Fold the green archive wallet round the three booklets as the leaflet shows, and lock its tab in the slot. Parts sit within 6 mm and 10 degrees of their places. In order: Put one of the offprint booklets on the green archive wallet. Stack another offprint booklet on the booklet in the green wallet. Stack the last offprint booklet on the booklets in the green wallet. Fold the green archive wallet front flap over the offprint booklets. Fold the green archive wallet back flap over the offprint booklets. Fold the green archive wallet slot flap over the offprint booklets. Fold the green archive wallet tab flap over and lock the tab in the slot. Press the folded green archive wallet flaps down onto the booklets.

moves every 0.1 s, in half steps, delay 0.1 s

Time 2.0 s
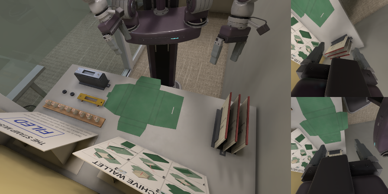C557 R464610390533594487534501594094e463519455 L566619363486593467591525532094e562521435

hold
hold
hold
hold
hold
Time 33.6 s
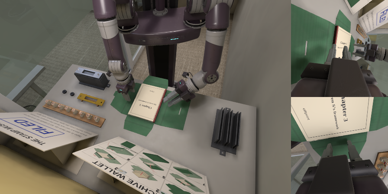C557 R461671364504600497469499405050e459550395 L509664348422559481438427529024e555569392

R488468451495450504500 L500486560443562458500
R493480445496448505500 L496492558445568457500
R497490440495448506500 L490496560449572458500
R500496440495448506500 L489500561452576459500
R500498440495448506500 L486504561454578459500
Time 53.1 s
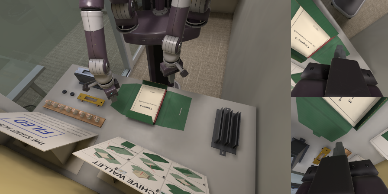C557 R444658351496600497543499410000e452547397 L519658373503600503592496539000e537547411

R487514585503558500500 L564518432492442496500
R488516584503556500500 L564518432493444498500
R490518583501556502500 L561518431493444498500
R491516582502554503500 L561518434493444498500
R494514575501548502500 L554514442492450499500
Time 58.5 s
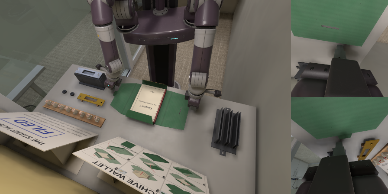C557 R431678381466593512465500406000e454560400 L544681345506600498537500593000e546568389

R502502479
R510498490 L495500506
R512492496
R512490496
R509492498
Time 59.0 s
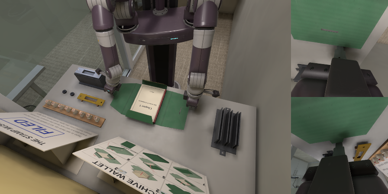C557 R431679375465593513465500406000e455562397 L542682346505600498537500593000e546568389

hold
hold
hold
R506496498
R510494497499500496500
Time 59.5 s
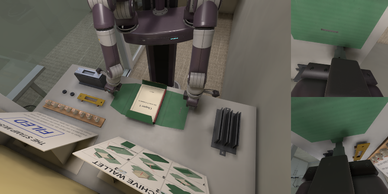C557 R432678375464593513465500406000e455562397 L542682346506600498537500593000e546568389

R515496496496500491500
R516500498495500486500
R514504499495500484500
R512506496494500482500
R509508496494500485500
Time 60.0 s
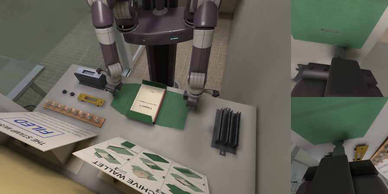C557 R435678374472596510465500406000e455560397 L542682346505600498537500593000e546568389

R506508498494500489500
R503504500
R501498502
R500488503499500496500
R496478508498500491500
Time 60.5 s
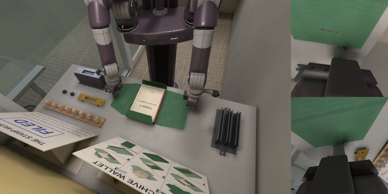C557 R436679373480598507465499406000e452559397 L542682346505600498537500593000e546568389

R492476529495500486500
R487482550494500485500
R494502552497500490500
R504520539
R508526521
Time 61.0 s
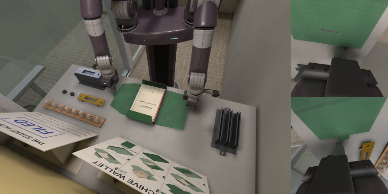C557 R434676381489599503466499406000e447553402 L542682346505600498537500593000e546568389

R508522507
R509512498
R510504497
hold
R504498502
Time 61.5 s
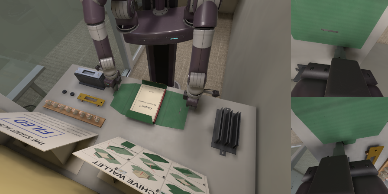C557 R436681383490599504466500406000e448557401 L542682346505600498537499593000e546568389

L500500500
hold
R500500503501500502500
R492496506504500512500
R483492508508500524500
R476490508511500532500
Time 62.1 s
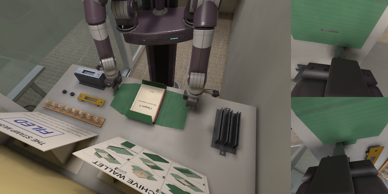C557 R436680383487599505466500406000e449557402 L542682346505600499537499593000e546568389

R475490504510500533500
R476494485506500525500
R479498466504500515500
R486502461503500508500
R493502468
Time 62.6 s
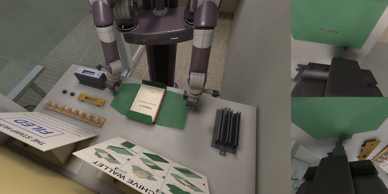C557 R430679381466593512465499406000e454562401 L542682346505600499537499593000e546568389

R501498482
R508496491
R510494497
R510492497
hold
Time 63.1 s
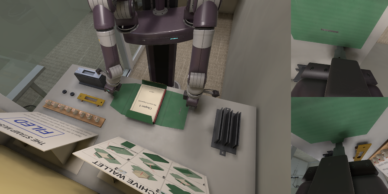C557 R431679376464592513465500406000e455563398 L542682346505600499537499593000e546568389

hold
hold
R503500500495500486500
R506502501490500473500
R506502501489500468500
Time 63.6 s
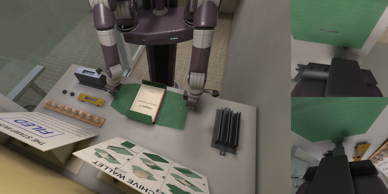C557 R431678375467594512465500406000e455562399 L542682346505600498537499593000e546568389

R506500498490500473500
R506500498494500485500
R504500499498500494500
R501498502 L501500502498500501500
hold
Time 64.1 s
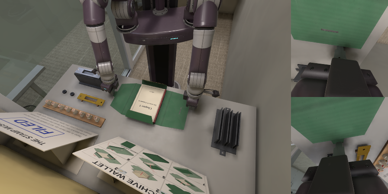C557 R432679375484599505466499406000e448559400 L542682346505600498537499593000e546568389

hold
hold
hold
R489498506497500492500
R480498510495500486500
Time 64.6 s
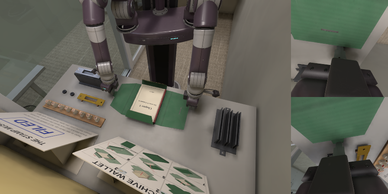C557 R432679375485599505466500406000e448558400 L542682346505600498537500593000e546568389

R484504509495500484500
R497512502495500486500
R506510498496500491500
R512502496498500497500
R513496498
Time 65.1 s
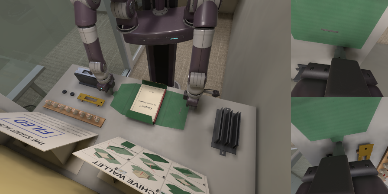C557 R430681376496600501466500406000e441558399 L542682346505600498537500593000e546568389

R512494499
R509492498
R509492498
R509494498
R509496498
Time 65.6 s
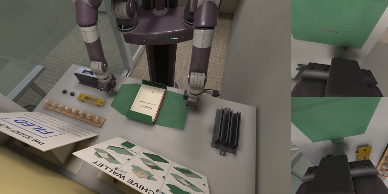C557 R432680375496600501466499406000e443557399 L542682346505600498537500593000e546568389

hold
R504498502
hold
hold
R501498502501500502500
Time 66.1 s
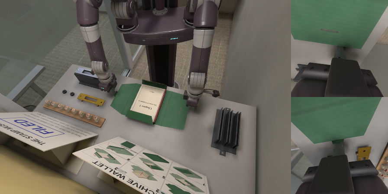C557 R433679375496600501466499406000e443557399 L542682346505600498537500593000e546568389

R504494499506500511500
R510492497507500520500
R512494496507500522500
R512498496506500521500
R510504497
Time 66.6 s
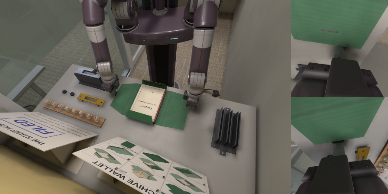C557 R435678374486599505465500406000e449558399 L542682346505600498537500593000e546568389

R508506497501500504500
R504504499
hold
R500488503498500497500
R496478508497500492500
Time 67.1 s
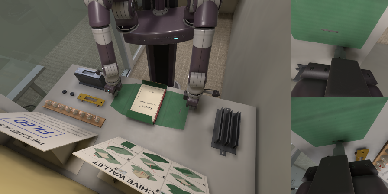C557 R436679373480598507465500406000e452560398 L542682346505600498537500593000e546568389

R490474527496500488500
R487482550495500484500
R494502549
R504520539
R510526520
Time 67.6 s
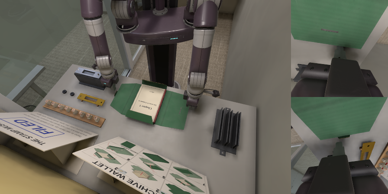C557 R434676381490599503466499406000e447554403 L542682346505600498537500593000e546568389

R509522508
R509512498
R510504500 L498500501
R509500498 L495500504
L489498506
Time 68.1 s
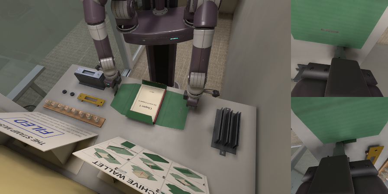C557 R436681383489599504465500406000e448557402 L542682346505600498537500593000e546568389

L489488506
L489474506
L489466506501500504500
L488464507504500509500e507480512
L488464507508500517500e516484511
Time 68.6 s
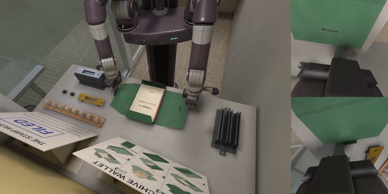C557 R437681383489599504465500406000e448557402 L541678346506600497537500593000e545565391

L486462508511500524500
L478454511512500533500
L469448516514500535500
L462446516512500536500
L461452514512500533500
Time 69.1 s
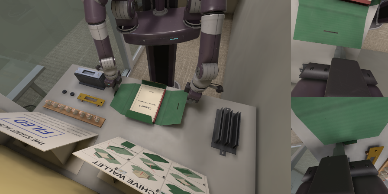C557 R437681383489599504465500406000e448557402 L537668348486599506537500593000e550560393

L474470509508500521500
L491488504
hold
hold
L472478513502500509500
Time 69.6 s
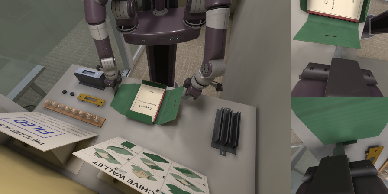C557 R437681383489599504465500406000e448557402 L530660351469594512537500593000e552558394

L442462523504500515500
L424474529504500512500
L423500531
L429524529500500497500
L438534524498500494500
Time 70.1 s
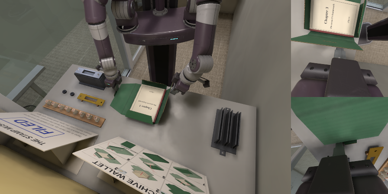C557 R437681382489599503465500406000e448557402 L515657356463592515537500593000e547555397

L448538521497500492500
L457534520495500494500
L469524516
L478512511499500498500
L482512509499500496500
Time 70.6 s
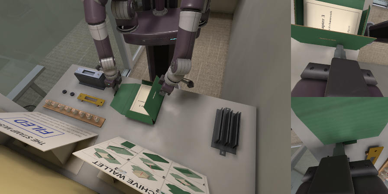C557 R437681383489599504466500406000e448557402 L504665361469594512537500593000e538559397

L477520510498500494500
L480522510497500492500
L488520507497500492500
L497518502498500494500
L501516502498500497500
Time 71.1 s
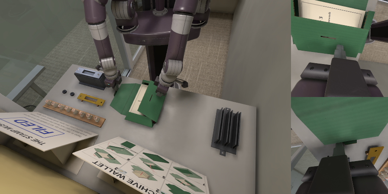C557 R437681383489599504465500406000e449557402 L500669362474596510537500593000e533561397

L503510500
L503504500499500498500
hold
hold
L501502502
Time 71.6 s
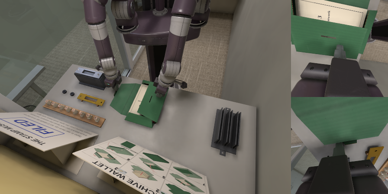C557 R437681383489599504465500406000e448557402 L500672362476597509537500593000e532562397

L500504503
L494504505
L488502507
L486502508
L486500508
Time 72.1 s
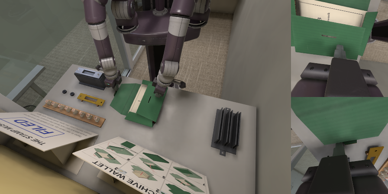C557 R437681383489599504465500406000e448557402 L499672363477597509537500593000e531562397

hold
hold
hold
hold
L501500502
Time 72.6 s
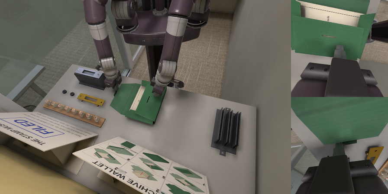C557 R437681383489599504465500406000e448557402 L497672364477597509537500593000e530562398

hold
hold
hold
R507498500
R513496498499500498500
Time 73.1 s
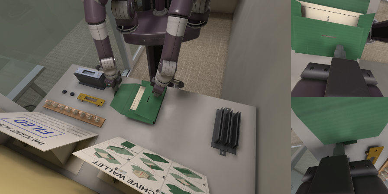C557 R437681383489599504465500406000e448557402 L497672364477597509537500593000e530562398

R518486497496500488500
R518476497493500478500
R513472498491500474500
R509474498491500474500
R514470495490500473500
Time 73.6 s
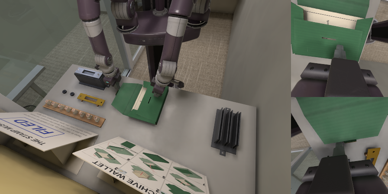C557 R440677382501600500466500406000e445552400 L497672364477597509537500593000e530562398

R524462492489500468500
R533452488486500465500
R542446483486500465500
R551446482489500468500
R558450481493500478500
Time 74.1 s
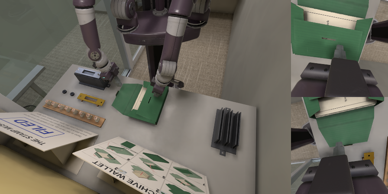C557 R448665378530595488465499406000e442549412 L497672364476597509537500593000e530562398

R562458479496500488500
R564480479
R563506480
R555526483502500503500
R543534488502500506500
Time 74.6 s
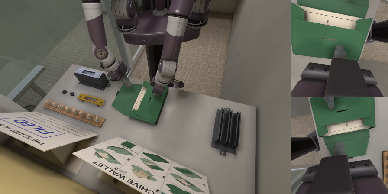C557 R463661372537592486465499406000e449546413 L497672364476597509537500593000e530562398

R526522495
hold
R502498503500500500500
hold
R501500502
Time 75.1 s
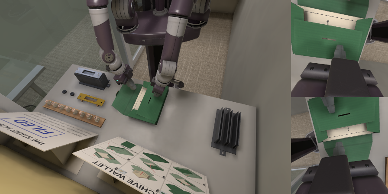C557 R467665371535593487465499406000e453549410 L497672364476597509537500593000e530562398

R493500500501498502540
R460502503502498506540
R426506505504496512540e464498485 Le501502502
R408514504505498516516
R407524503506500518500
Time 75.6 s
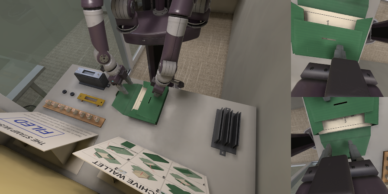C557 R457666371530595489467500405056e449549408 L497672364476597509537500593000e530563398

R417534503506500518500
R432538503506500518500
R457538502504500515500
R480536503503500510500
R494532502
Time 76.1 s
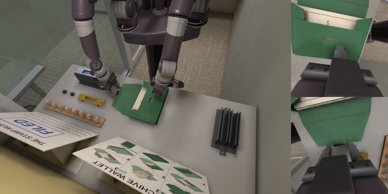C557 R440675372518598494467500405056e441554403 L497672364477597509537500593000e530563398

R500524503
R502512503
R501502502498500501500
hold
hold
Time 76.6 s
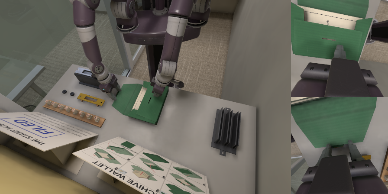C557 R439679372516599494467500405056e440558400 L497672364477597509537500593000e530563398

R504498505500500500497
R505498506
R504498505500500500497
R502498503
R502498503500500500497
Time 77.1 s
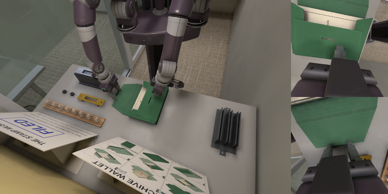C557 R440679372516599494467500406050e440558401 L497672364476597509537500593000e530563398

hold
R501498502498500501497
hold
R501498502500500500497
hold
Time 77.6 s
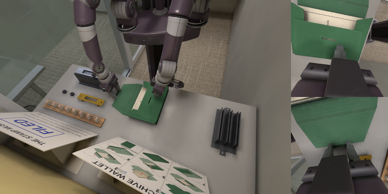C557 R440679373516599494467499406041e440558401 L497672364476597509537500593000e530563398

R501498502500500500497
hold
R501498502500500500497
hold
R501498502501500502497
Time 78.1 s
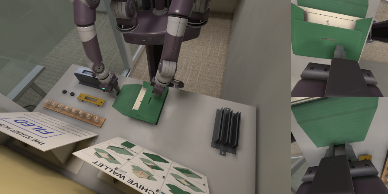C557 R440679373516599494467500405036e440558401 L497672364476597509537500593000e530563398

R501486502503500510500
R504472502506500521500
R510460500508500527500
R514454499510500530497
R518452497511500532500
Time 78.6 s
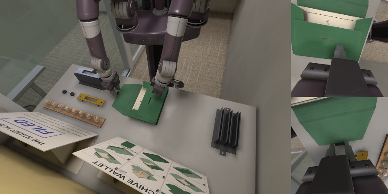C557 R441673372502600499467499406030e445553399 L497672364477597509537500593000e530563398

R520450493512500533497
R524452492512500536500
R527456492512500536497
R528462491512500536500
R528468491511500534497
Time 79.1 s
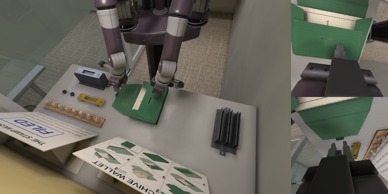C557 R447662370473596509467500406024e461547400 L497672364476597509537500593000e530563398

R507492500504500512500
R478524511495500484497
R460550517490500467500
R462560516487500462497
R474552512488500464500
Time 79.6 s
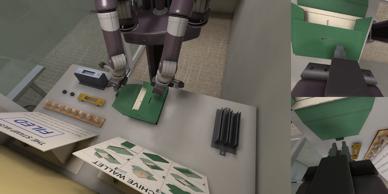C557 R444666371477597508467500406015e461548399 L497672364476597509537500593000e530563398

R486538508490500470497
R494520505491500482500
R498506501495500494497
R501498502
R501498502500500500497
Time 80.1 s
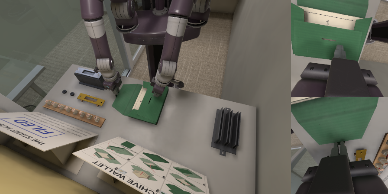C557 R441674372494600501467499406008e449551397 L497672364476597509537500593000e530563398

hold
hold
R501500504497500490540
R499502506493500478540
R497506502491500472538
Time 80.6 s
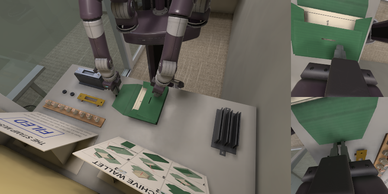C557 R441674373499600500467500406027e448551397 L497672364476597509537500593000e530563398

R497508500491500474500
R500508500491500482500
R501508502494500489500
R501514502
R503522500
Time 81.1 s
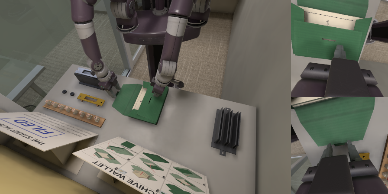C557 R440676373516599494467499406050e440554400 L497672364477597509537500593000e530563398

R504518502
hold
R501498502 L501498502
hold
hold
